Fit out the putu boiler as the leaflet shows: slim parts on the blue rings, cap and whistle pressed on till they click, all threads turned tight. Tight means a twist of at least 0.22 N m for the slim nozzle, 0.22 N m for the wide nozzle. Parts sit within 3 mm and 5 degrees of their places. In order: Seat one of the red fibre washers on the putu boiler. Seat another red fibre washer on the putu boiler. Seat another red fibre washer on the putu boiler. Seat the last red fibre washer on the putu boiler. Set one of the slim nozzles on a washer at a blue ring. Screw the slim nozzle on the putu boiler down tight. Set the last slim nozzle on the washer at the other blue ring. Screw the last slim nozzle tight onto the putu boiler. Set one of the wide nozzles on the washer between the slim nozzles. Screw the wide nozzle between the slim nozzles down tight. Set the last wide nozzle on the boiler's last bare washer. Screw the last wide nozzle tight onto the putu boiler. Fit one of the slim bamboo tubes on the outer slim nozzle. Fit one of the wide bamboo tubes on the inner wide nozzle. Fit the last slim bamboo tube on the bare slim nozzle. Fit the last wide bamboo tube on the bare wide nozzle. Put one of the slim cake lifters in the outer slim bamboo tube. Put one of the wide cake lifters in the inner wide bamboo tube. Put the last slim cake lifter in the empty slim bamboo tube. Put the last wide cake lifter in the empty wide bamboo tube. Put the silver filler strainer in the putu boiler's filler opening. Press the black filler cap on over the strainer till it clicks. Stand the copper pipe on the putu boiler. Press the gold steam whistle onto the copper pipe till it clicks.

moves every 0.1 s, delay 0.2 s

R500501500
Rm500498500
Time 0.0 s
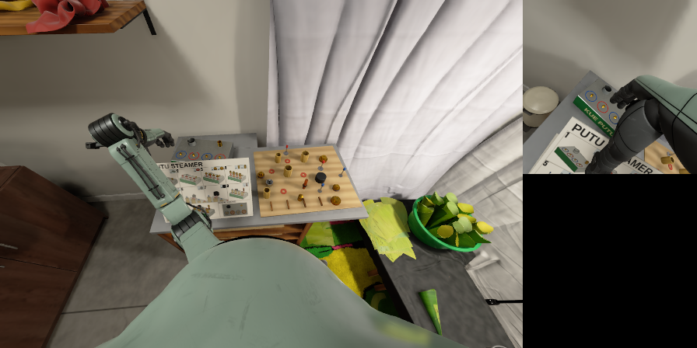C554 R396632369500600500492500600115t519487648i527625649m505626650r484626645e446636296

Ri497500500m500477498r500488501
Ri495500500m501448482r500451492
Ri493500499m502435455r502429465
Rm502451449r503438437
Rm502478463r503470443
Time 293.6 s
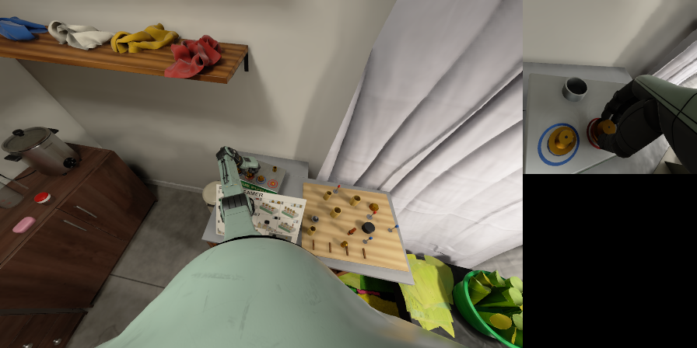C553 R484714412501600501588499547028t519532649i531576650m508583650r486551567e487637314

R500503500500488501500t500499500i500501500m500501500
R501502499500479501500t500497500i500503500m500503500
R502501498500471500500t501494500i500508500m500506500r500499503
R502501499500469500500i500508500m501505499r501498507
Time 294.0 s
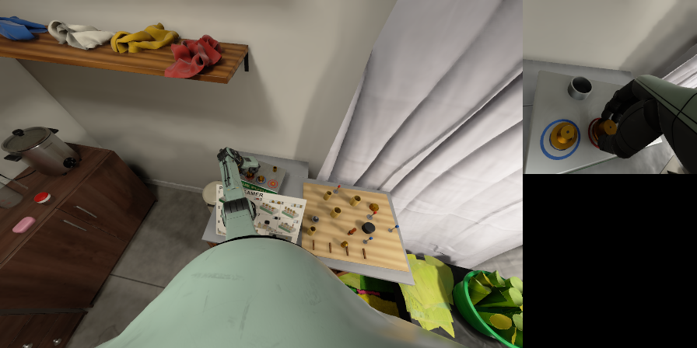C554 R483715412500600500580500560031t518531649i531578650m507585651r486551567e490643307

R502501500500470500500t501497500m501501499r501497508
R501502500500470501500m500498500r501498508
R502502500500471501500m500497500r500499505
R502501500500472501500m500497500r500500504
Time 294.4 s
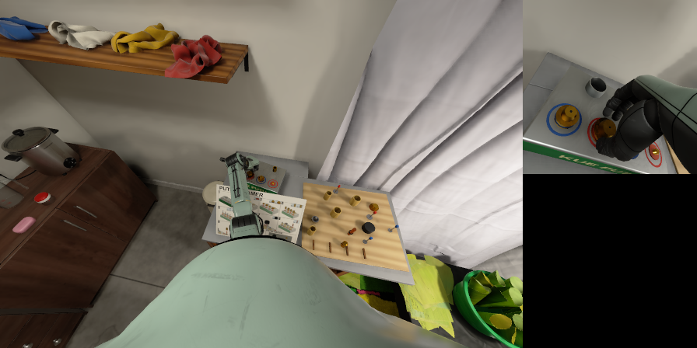C553 R483714412500600500550500587043t519526649i531586650m508590650r487549573e495649300

R502501500500473501500
R502501500500474501500m500499500
R502501500500474500500
R502501500500473500500
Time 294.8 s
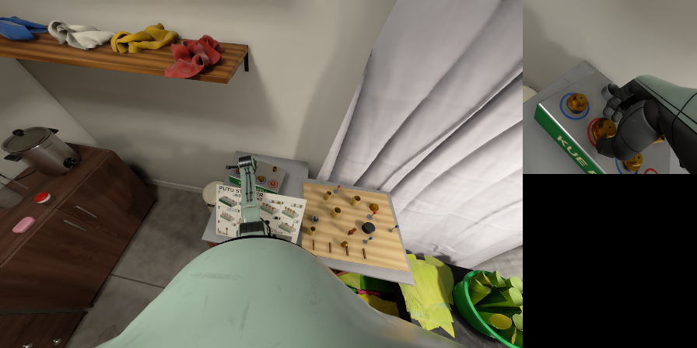C553 R483715412500600500503500600041t519526649i531586650m508586650r487548579e502652297

R502501500500473501500
R502502501499473501500
R502502501499473501500
R501501501499473501500
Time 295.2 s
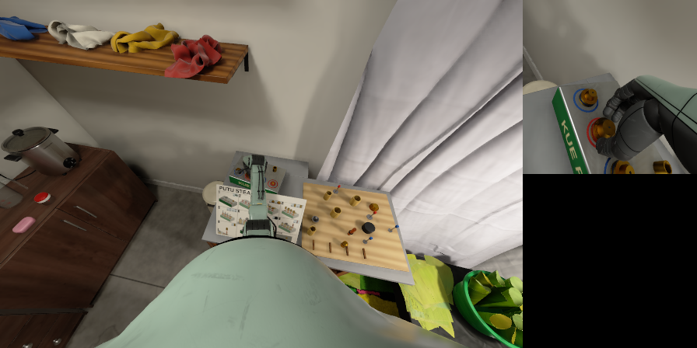C553 R484715412501600501463500593041t519526649i531586650m508586650r487548580e507650301

R502501500499473501500
R502501500499474501500
R502501501499476500500
R501501501499477500500
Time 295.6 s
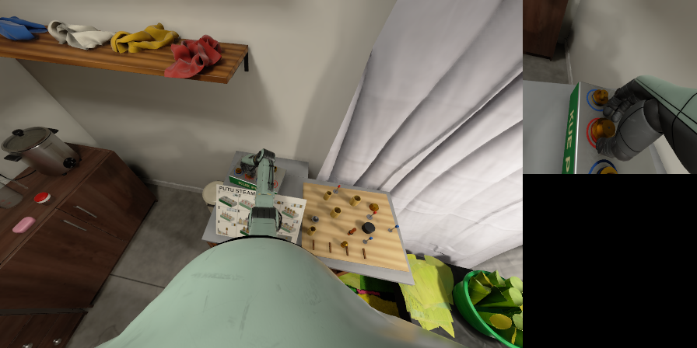C554 R484715412500600500432500574041t519526649i531586650m508586650r487548580e510644308

R501501501500485501500
hold
hold
hold
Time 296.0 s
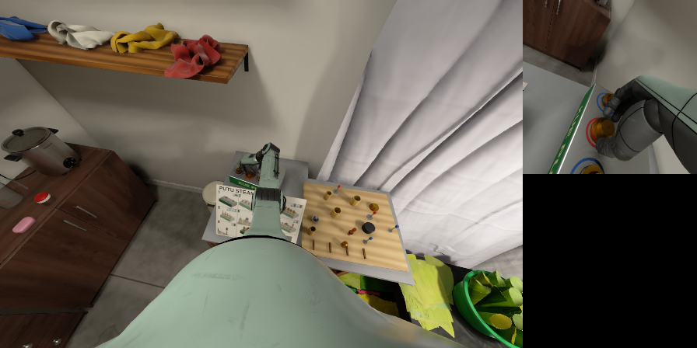C554 R484715411500600500412500548041t519526649i531586650m508586650r487548580e513633319

R501502501499501500500t501502500i499499500m500499500
Rt501505500i499495500m500495500
R501502501500501500500
R501502501500502500500t500505500i500495500m500495500
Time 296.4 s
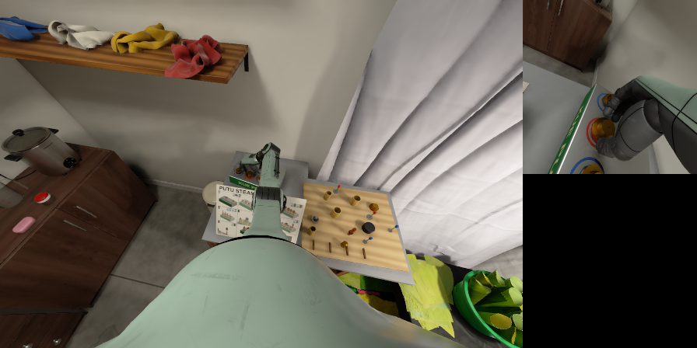C553 R484714412500600500413500549041t519526649i531586650m508586650r487548580e513633320

R501502501500502500500t500501500i500495500m500498500
R501502501500503500500t500499500i500495500m500499500
R502502501500506500500i500495500
R502502501500509500500i500495500
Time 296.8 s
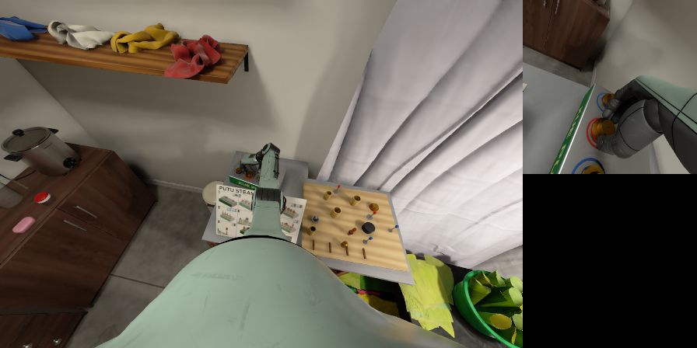C553 R484714412500600500414500551032t519530649i530579650m508582650r487548580e512635318

R501502501500517500500t500507498i500498499m500496498
R501502500500526500500t501519496i499493498m500491497r500501497
R502502500500528500500t502526493i498490496m499487495r500500496
R501501500500527500500t503527492i498488496m499484494
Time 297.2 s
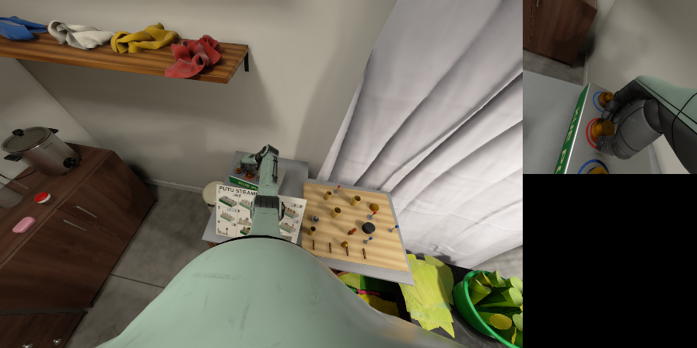C554 R484715412500600499427500569030t519530648i531576650m508582650r487548580e510643309

R501502500500527500500t504530490i498485495m499482493r500500497
R501502500500527500500m499481493r500500497
R501501500500527499500r500500497
R500501500500526499500r500500497
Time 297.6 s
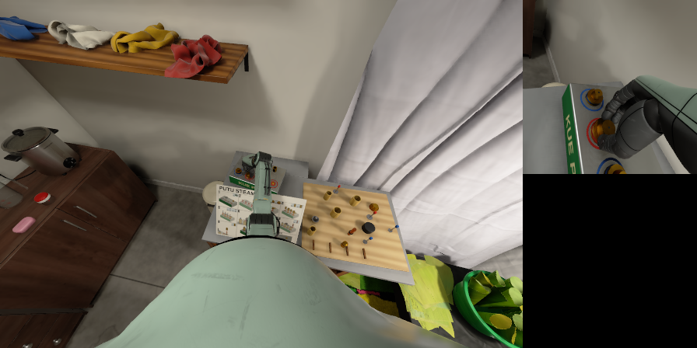C554 R484715412499600500462500593029t519532648i531577650m508583650r487549575e506650299

R500502500500525500500r500501497
R500501500499526500500
R500501500499527499500r500501497
R500502500499527499500
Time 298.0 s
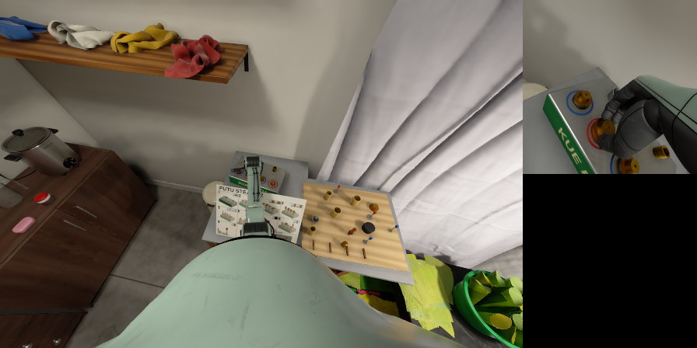C554 R484715412499600501497499600028t519532648i531577650m508583651r487549572e503653296

R500502500499527500500
R500502500498528500500r500501498
R500502500498529500500
R500502500499529500500
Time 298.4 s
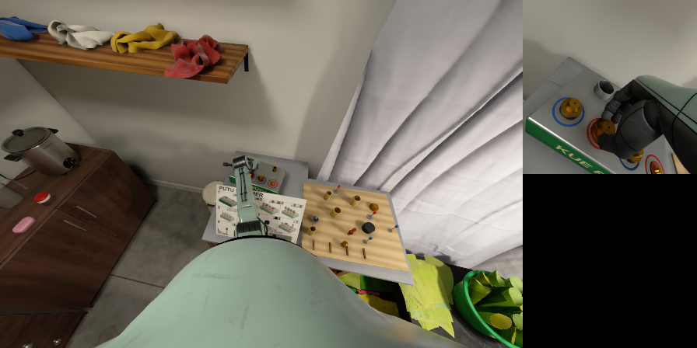C553 R484715412499600502543499590028t518533648i531577650m508583651r487550569e496650299

R499502500499529500500
R499502500498527500500
R499502500498517501500
hold
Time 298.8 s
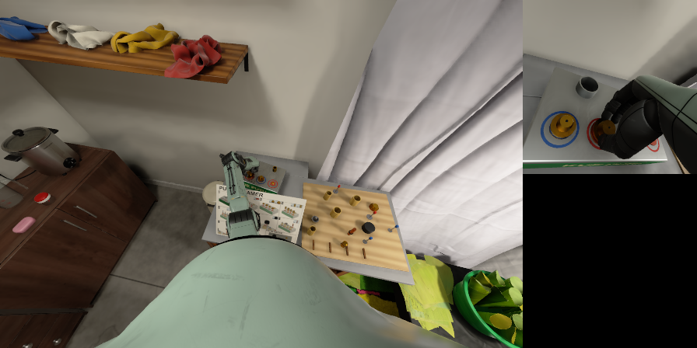C553 R484715412500600502575499566028t518533648i531577650m508583651r487551567e491645306

Rt507529491m500481492r500501500
hold
R499502500498501501500
R499502500499506501500
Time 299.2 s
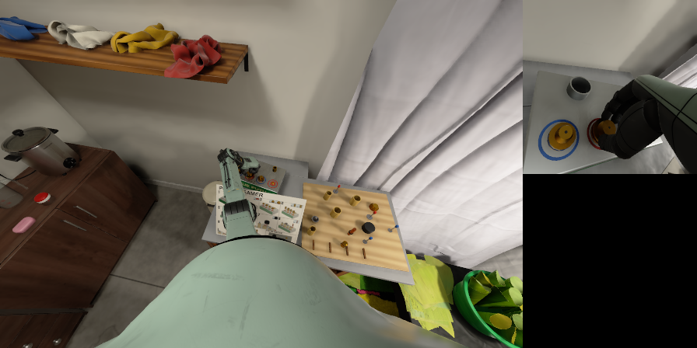C553 R484715412501600502584499554028t518533648i531577650m508583651r487551567e488640311

R499502500499512501500
R499501500499513501500
R499501500499511501500
R499501499499507501500
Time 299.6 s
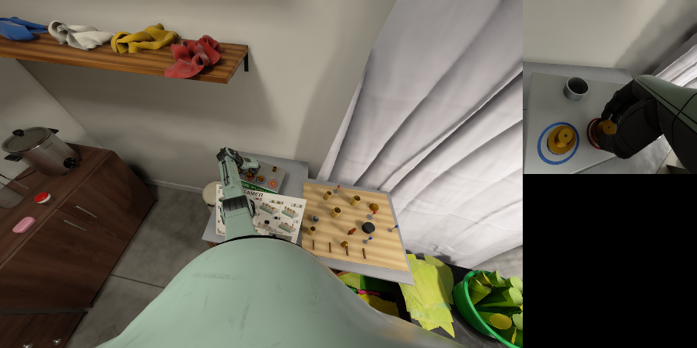C553 R484715412501600501589499546028t518533648i531576650m508583651r487552567e487637314

hold
hold
Rt505522494i498488496m499485494
R499501500499498502500t502508499i499496499m500495499
